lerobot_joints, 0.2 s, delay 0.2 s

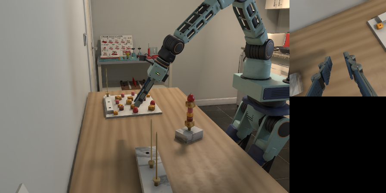R joints -32 38 -17 96 -12 19 38, 669 148 156, 52 -7 -85, -13 -99 0, 34. Torso joints 405. Base. Camera 794 1160 504, -14 -94 -31, -99 15 -1
{"j1.pos": -31.6, "j2.pos": 37.9, "j3.pos": -17.4, "j4.pos": 96.4, "j5.pos": -11.7, "j6.pos": 18.9, "j7.pos": 38.0, "grip.pos": 25, "t1.pos": 405.0, "forward.pos": 0.0, "left.pos": 0.0, "turn_left.pos": 0.0}

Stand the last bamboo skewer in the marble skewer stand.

{"j1.pos": -15.0, "j2.pos": 36.5, "j3.pos": -10.8, "j4.pos": 96.8, "j5.pos": -10.3, "j6.pos": 17.0, "j7.pos": 26.8, "grip.pos": 25, "t1.pos": 405.0, "forward.pos": 0.0, "left.pos": 0.0, "turn_left.pos": 0.0}
